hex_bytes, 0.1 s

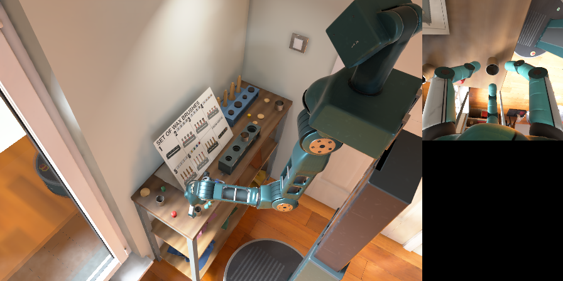R -48 1171 612, 0 100 0, 59 0 -81, 53, tips 0 -35 152, 30 18 153, -30 17 152. Base. Camera 1233, 1 77 64, 100 -1 0

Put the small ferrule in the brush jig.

80480385E800800800A3C800800800800800800800800800800800800
